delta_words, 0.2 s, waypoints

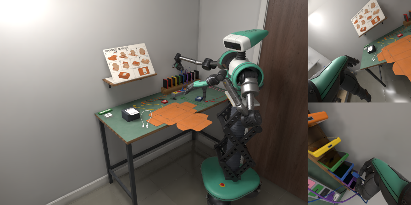R 284 708 2355, 65 74 17, -52 27 81, 1, tips 18 35 106, 19 57 108, 7 44 63, -10 43 56, -22 42 51. L 240 549 1273, -23 96 15, 82 27 -51, 96, tips 15 12 123, 21 -106 124, 4 -106 125, -13 -107 122, -28 -104 102. Base. Camera 1763, -2 42 91, 100 4 0

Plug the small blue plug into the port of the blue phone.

R left 1 down 4 away 2 tipaway 0 close 1t500506497i501495497m500501500r500500500l500500500 L right 0 B500500500
